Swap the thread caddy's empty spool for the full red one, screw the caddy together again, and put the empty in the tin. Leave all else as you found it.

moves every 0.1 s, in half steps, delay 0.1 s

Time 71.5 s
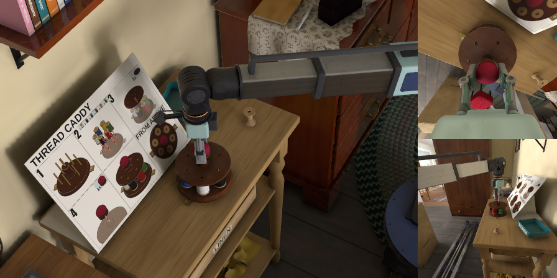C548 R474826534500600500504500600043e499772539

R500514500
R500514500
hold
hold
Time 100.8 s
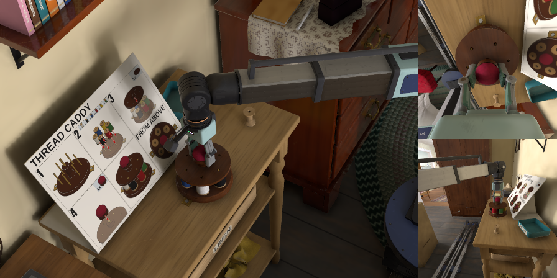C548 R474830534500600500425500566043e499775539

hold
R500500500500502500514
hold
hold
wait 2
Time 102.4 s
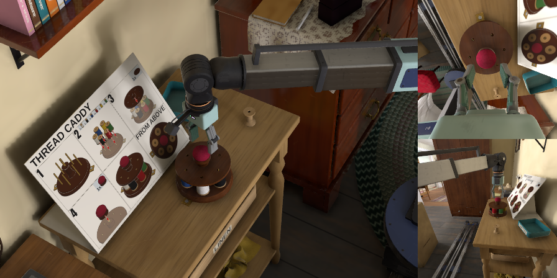C548 R478818540497600497428500569052e506765547

R574532601480526522500
R573534603480526524500
R573532603482526525500
R573532605484528527500
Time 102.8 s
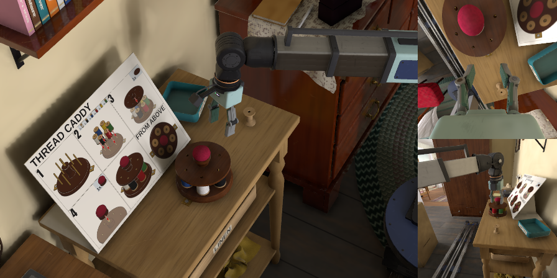C548 R489823555484598487438500579052e523770563

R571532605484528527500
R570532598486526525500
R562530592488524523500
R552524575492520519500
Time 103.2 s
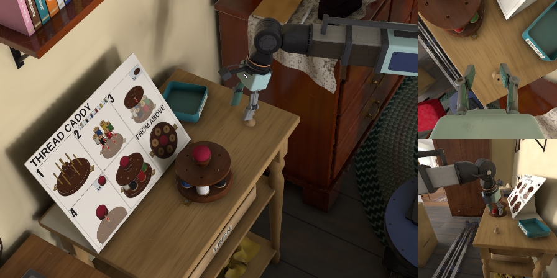C548 R503829576464591481454500589052e551780585

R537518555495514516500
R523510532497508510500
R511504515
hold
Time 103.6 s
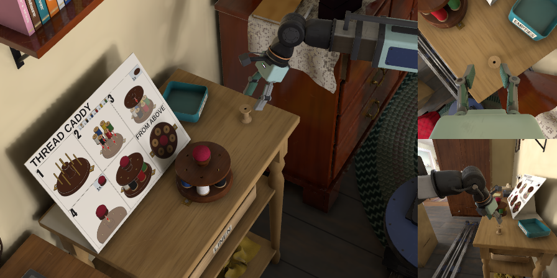C548 R510832585454587481462500592052e560784591

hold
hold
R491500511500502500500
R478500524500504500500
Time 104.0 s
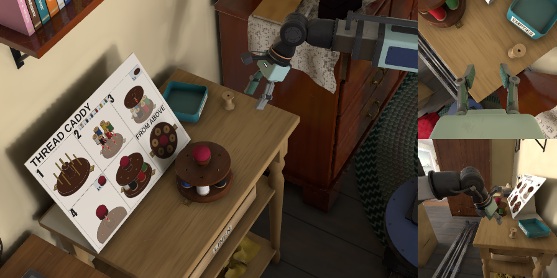C548 R510832586454587481462500592052e560784591

R462500543500506500500
R451500556500508500500
R447500560500510502500
R449500556500510502500
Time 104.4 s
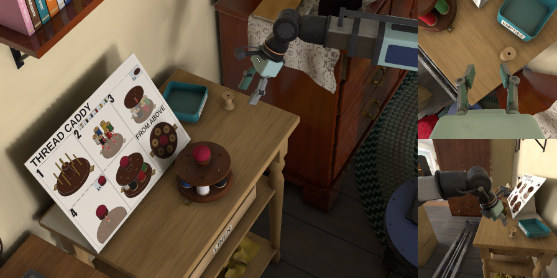C548 R503832593453587483465500594052e553784598

R462500545
R473500532500504500500
R486500517
R494500505500502500500
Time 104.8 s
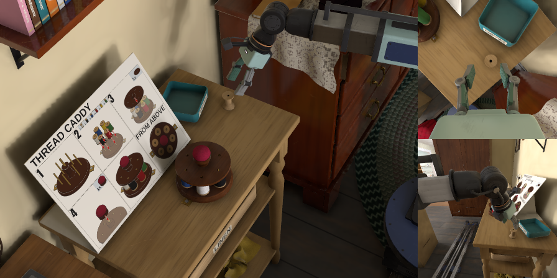C548 R496832601452586484469500595052e547784603

R500500502
R500500500
hold
R498502500
R490514499
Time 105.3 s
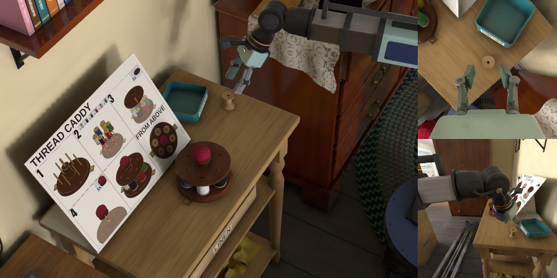C548 R496832601452586485470500595052e547784603

R482526496
R476542496
R476548496
R482544496
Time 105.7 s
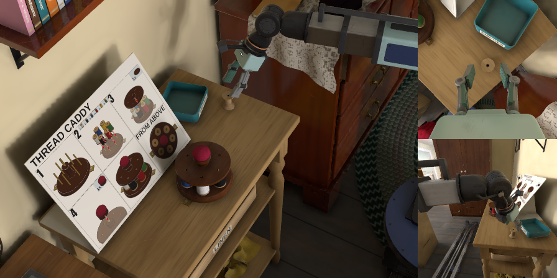C548 R493837601452586485470500595052e544790602

R490530497
R498518500
R500510500
hold
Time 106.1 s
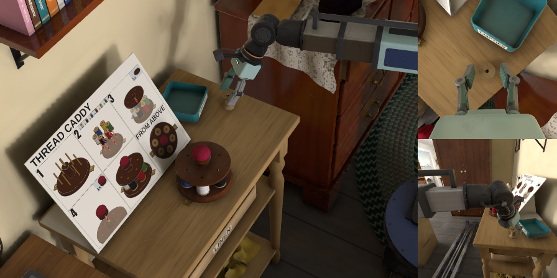C548 R491843600452586485470500595052e542793602

hold
R500500500500500500460
R500500500500500500460
R500502500500500500460
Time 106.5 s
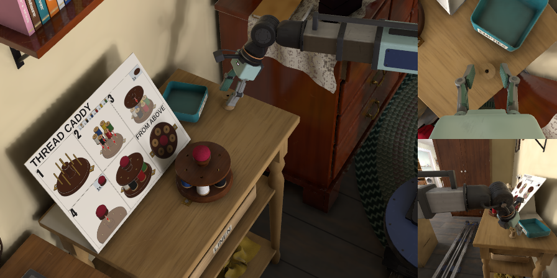C548 R491843600452586485470500595051e542793602

R500502500500500500465
hold
hold
R500492500
R500480500
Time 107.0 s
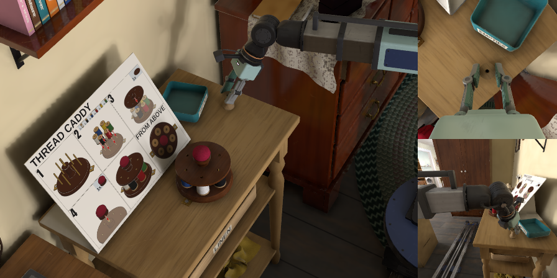C548 R491843600452586485470500595031e542793602

R492458499
R478444502
R443440505
R411444506
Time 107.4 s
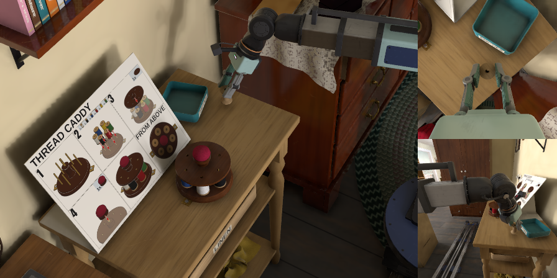C548 R489835601452586485470500595031e541788602

R385452508500498500500
R377460509
R383478510
R399498507
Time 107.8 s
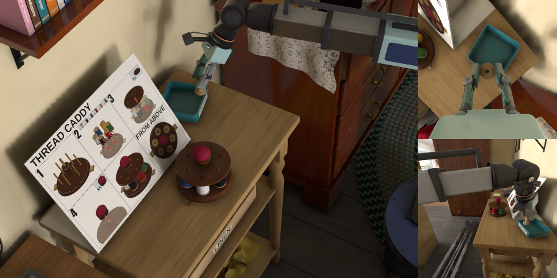C548 R469827602453587484469500595031e523780604

R433518504
R466530503500498502500
R490524501
hold
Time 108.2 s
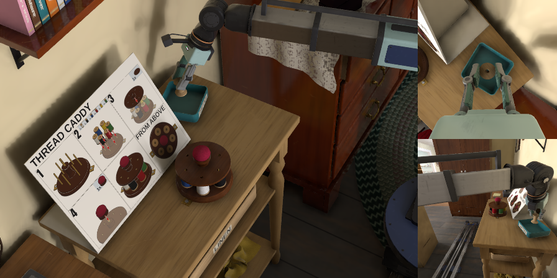C548 R458830603452586484468500595031e509782606

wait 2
R500500500
R500504500
R502516498
R504532496
